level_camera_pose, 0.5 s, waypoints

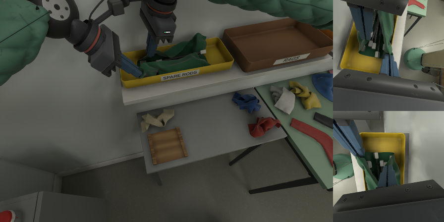R -56 302 399, -28 96 5, -40 -17 90, 2. L -92 307 320, 55 83 13, 23 0 -97, 2. Base. Camera 748, -2 85 52, 100 3 0
R486576350472596505460483590002 L477577330555583513523500403002 B500500500

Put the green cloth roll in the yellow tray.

R483572355466589529476462589003 L477577330555583513523500403000
